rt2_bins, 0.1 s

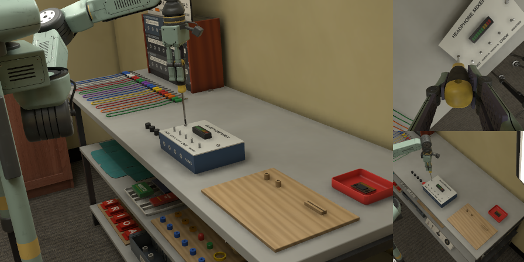R 660 138 228, 0 0 -100, -79 -61 0, 30. Base. Camera -8 -1182 576, 44 83 -34, 86 -50 -8

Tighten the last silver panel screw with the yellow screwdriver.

0 127 128 128 128 128 172 214 128 128 128
